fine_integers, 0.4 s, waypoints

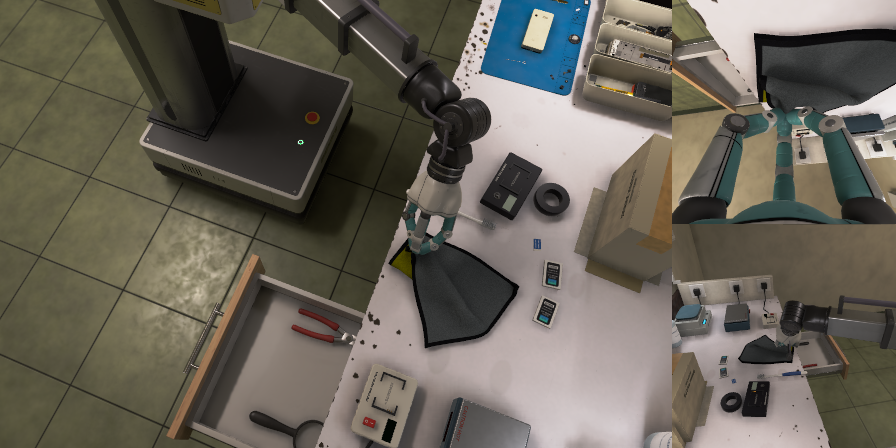R 652 -471 322, 1 -58 -81, 78 -50 37, 0, tips 0 -7 145, 6 7 145, -2 2 145. Camera 637 -836 1242, -14 35 -93, 93 36 0
65236,-47101,32210,22970,11159,-3498,0,0,-739,14482,646,693,14487,-204,197,14503

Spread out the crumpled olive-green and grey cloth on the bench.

65387,-46291,31614,23337,11329,-3300,3117,0,1591,12910,-2115,-1239,11904,2616,-1525,11739
